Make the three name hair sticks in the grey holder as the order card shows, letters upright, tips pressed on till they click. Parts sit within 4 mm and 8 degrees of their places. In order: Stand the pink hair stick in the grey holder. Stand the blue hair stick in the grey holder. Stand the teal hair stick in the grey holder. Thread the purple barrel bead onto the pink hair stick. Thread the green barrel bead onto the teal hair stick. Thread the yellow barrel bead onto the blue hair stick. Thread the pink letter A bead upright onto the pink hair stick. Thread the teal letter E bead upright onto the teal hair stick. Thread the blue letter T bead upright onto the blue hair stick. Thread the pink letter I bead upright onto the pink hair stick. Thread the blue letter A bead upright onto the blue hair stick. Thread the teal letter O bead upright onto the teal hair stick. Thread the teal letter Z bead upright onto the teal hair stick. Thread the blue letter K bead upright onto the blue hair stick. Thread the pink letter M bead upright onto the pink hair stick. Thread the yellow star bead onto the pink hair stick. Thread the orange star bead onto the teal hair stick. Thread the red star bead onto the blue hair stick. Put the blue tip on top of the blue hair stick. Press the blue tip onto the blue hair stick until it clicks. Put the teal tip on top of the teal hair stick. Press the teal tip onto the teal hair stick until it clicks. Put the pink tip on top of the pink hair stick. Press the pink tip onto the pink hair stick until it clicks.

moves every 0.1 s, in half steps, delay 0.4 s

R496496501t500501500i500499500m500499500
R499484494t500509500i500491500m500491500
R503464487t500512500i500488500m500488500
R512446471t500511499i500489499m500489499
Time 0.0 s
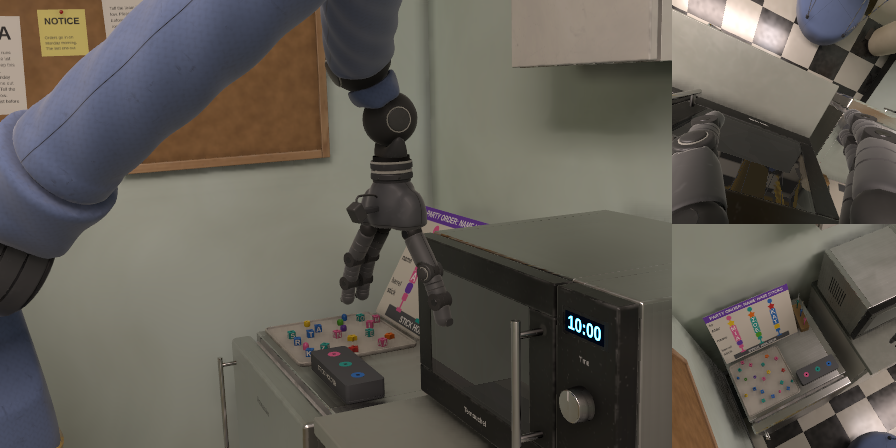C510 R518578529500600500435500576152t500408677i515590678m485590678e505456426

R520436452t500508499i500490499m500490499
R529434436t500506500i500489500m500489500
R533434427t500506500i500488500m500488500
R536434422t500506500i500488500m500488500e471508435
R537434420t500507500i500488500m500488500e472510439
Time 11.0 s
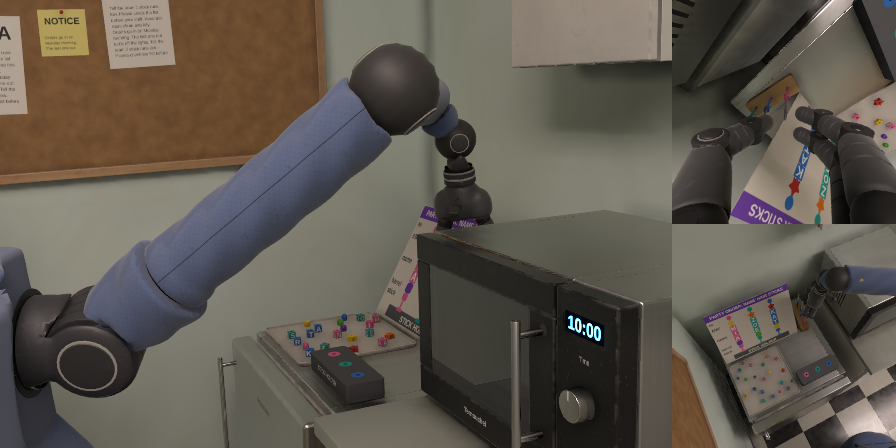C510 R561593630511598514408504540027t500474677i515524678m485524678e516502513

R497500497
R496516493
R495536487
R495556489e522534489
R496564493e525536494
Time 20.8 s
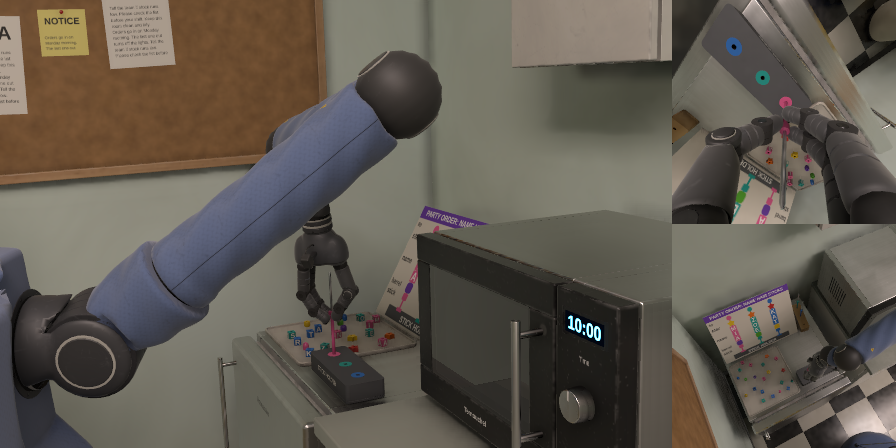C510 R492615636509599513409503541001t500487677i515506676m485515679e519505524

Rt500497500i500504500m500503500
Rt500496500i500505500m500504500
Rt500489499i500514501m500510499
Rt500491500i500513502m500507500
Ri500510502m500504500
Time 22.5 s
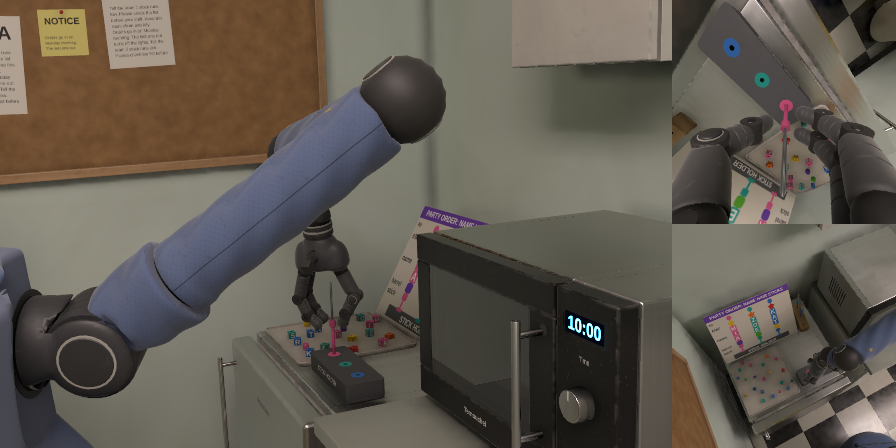C510 R492615635509599514409503541028t500474677i515524678m485525679e520506524

R552424496502496498500
R591456494503496495500
R611480493503496495500
R615488493505494495500e511516475
R613492493505492493500
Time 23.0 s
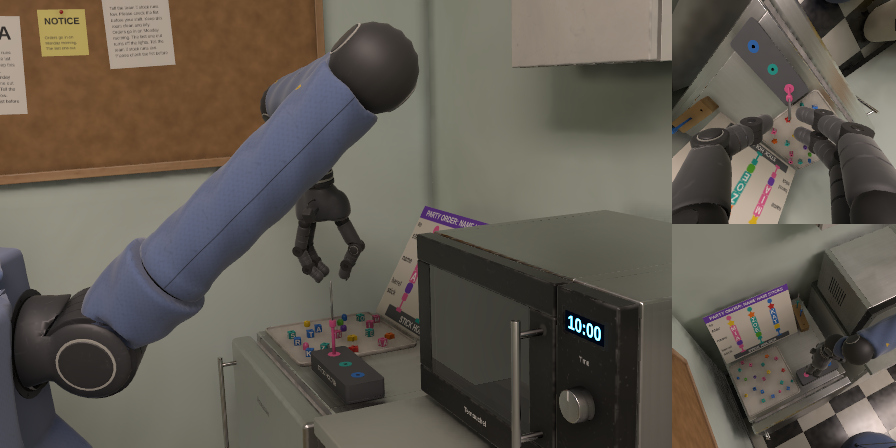C510 R494590635509599514408502539028t500474677i515525678m485525679e511495516

R611494492504492491500
R613498491504494491500
R613500493506494492500
R615500493506492492500
R613502491504492491500
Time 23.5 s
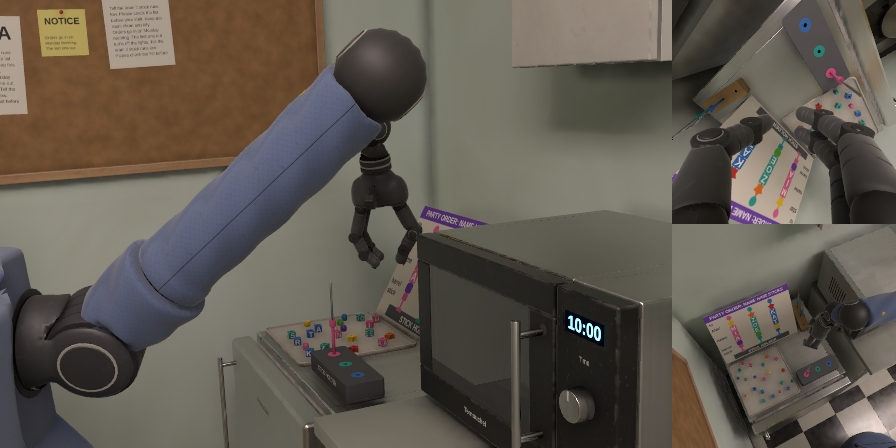C510 R521585634510598518406503535028t500474677i515525678m485525679e512498509

R609504492504494491500
R603508493505496493500
R588514492503496493500e515516511
R570520494
R542526497
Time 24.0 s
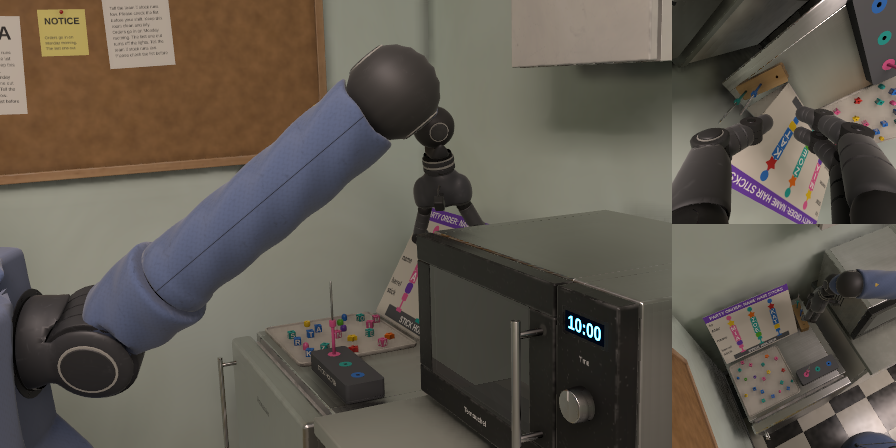C510 R555586633514596524404507527028t500474677i515525678m485525679e515503505

R516530498501500496500
R502520498
hold
hold
hold
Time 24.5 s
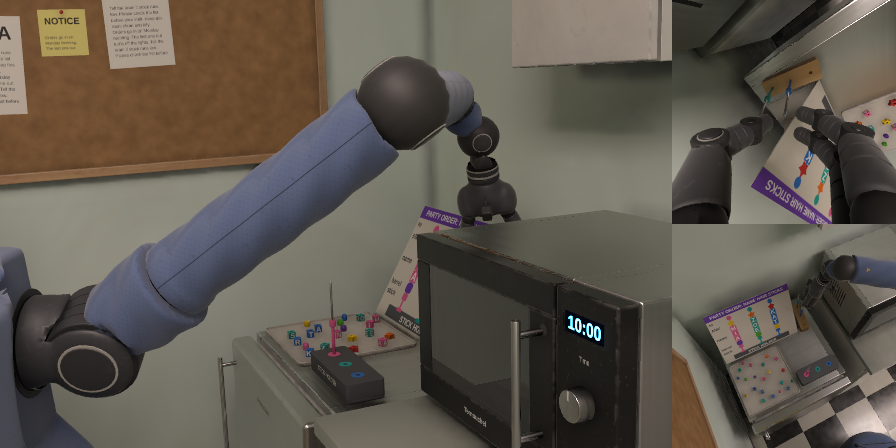C510 R574591632515595526404509525028t500474677i515525678m485525679e519506507

R498518498
R498542500
R498562500
R500568498
R498560498
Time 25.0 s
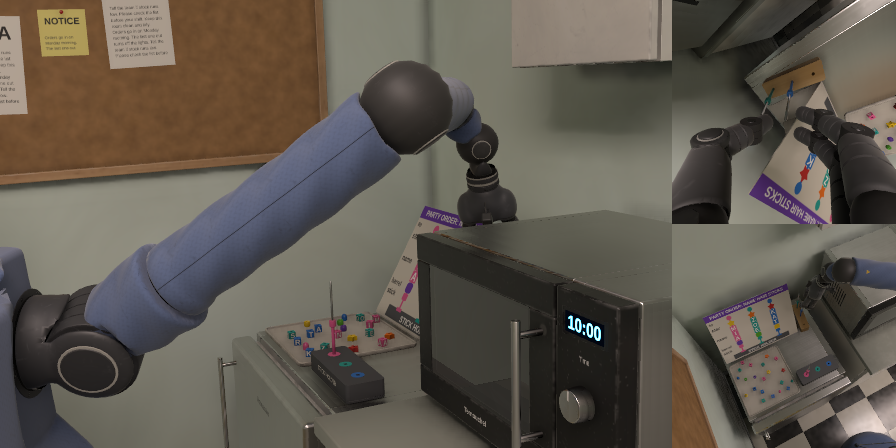C510 R574593632517595526404510525028t500474677i515525678m485525679e520508507

R497546497
R495528497
R495514497
R498504498
R500500498
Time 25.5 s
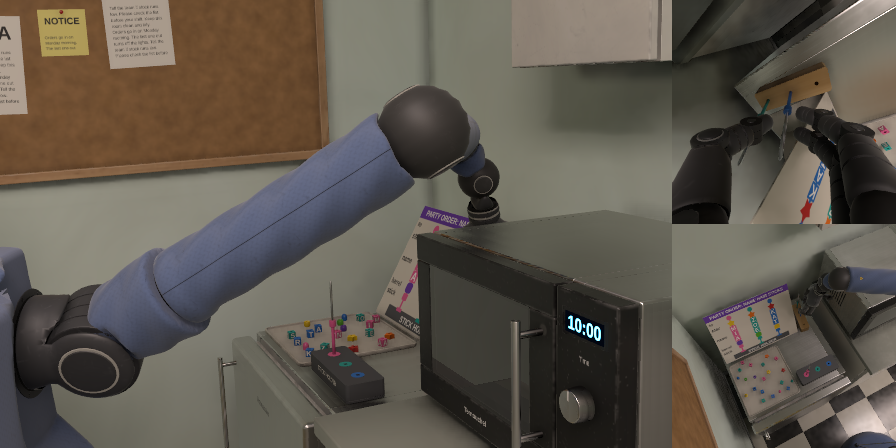C510 R575610632516595526404510525028t500474677i515525678m485525679e525516506

hold
R498496498
hold
hold
R498508498
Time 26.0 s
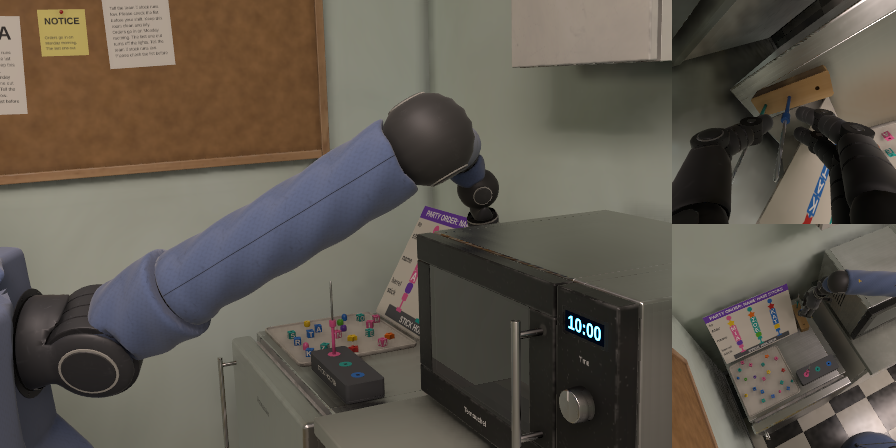C510 R574614632517595526404510525028t500474677i515525678m485525679e526518506

R498518498
R499522496
R499518496
R497510497
hold
R496496499
Rt500504500i500496500m500494499
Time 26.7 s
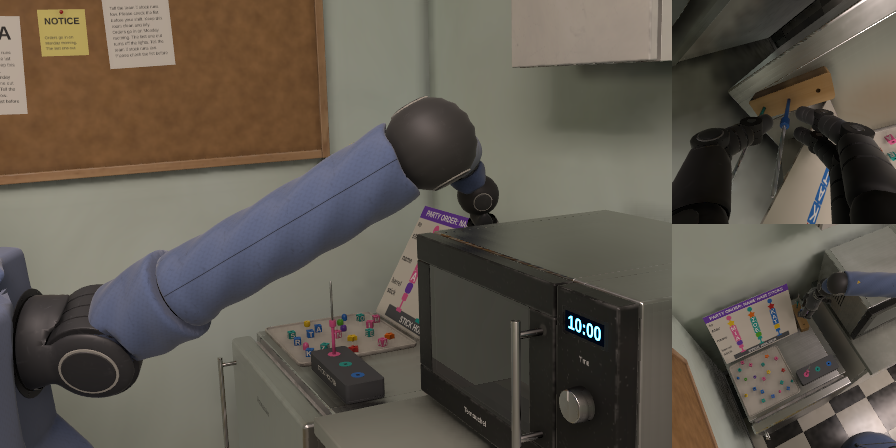C510 R575618632517595526404510525028t500474677i515525678m485525679e527520506

Rt500505500i500495500
Rt500505500i500495500m500494500
Rt500505500i500495500m500495500
Rt500505500i500495500m500495500
Rt500505500i500495500m500495500
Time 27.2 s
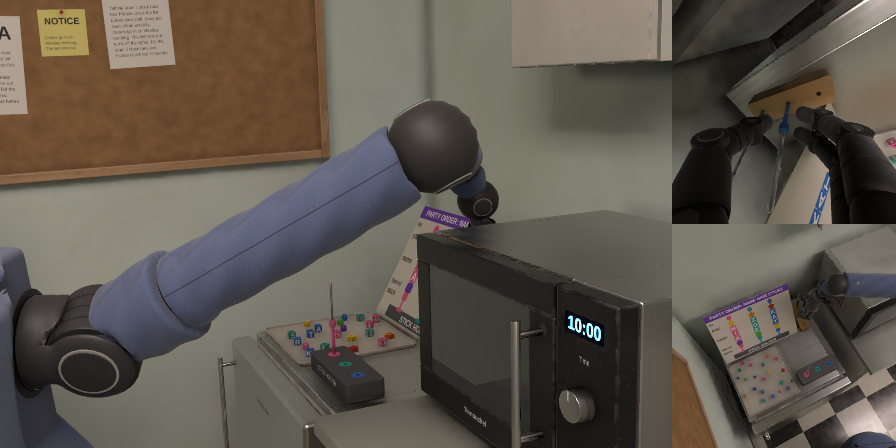C510 R574619632517595526404510525026t500475676i515524678m485524678e528521506

Rt500505500i500495500m500495500
Rt500505500i500495500m500495500
Rt500499500i500495500m500500499
Ri500494500m500500499
Rt500503499i500499499m500497499
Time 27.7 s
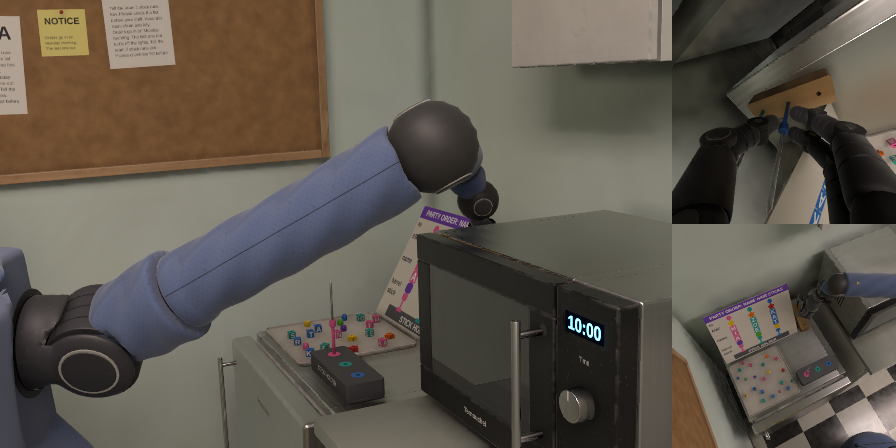C510 R574619632517595526404510525010t500483677i515516678m485515678e528521506

Rt500507498i500498499m500494499
Rt500509497i500498498m500493498
Rm500492498
Rt500506498m500492497
hold
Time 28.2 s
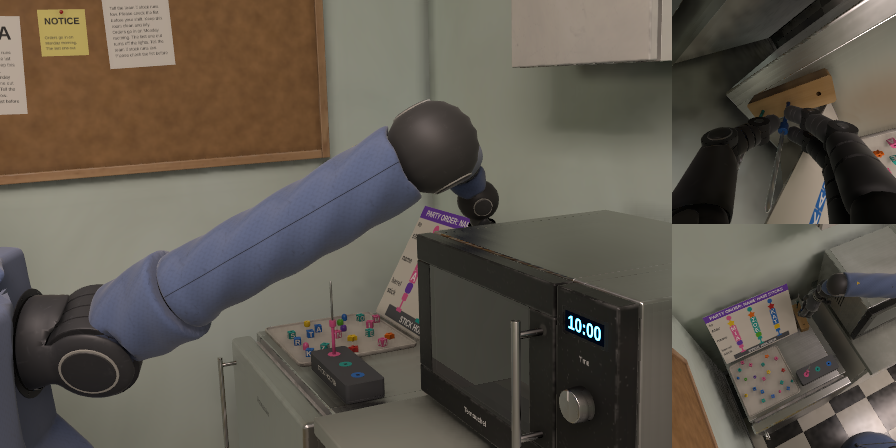C510 R574619632517595526404510525005t500484677i515509678m485515678e528521506

hold
R498480498
R498460498
R495438497500498500500
R486426493500496500500
